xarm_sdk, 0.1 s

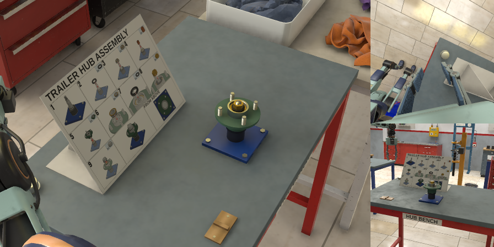R 544 -324 209, 0 0 -100, 62 -79 0, 58. Base. Camera -223 199 1076, 37 -63 -68, -87 -50 0
arm.set_servo_cartesian([543.6, -323.7, 209.3, 179.8, 0.1, 38.0])
arm.set_gripper_position(355)
base.move(0.0, 0.0, 0.0)

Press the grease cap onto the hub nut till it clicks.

arm.set_servo_cartesian([549.7, -336.1, 188.8, 179.8, 0.1, 41.1])
base.move(0.1, 0.1, 0.0)
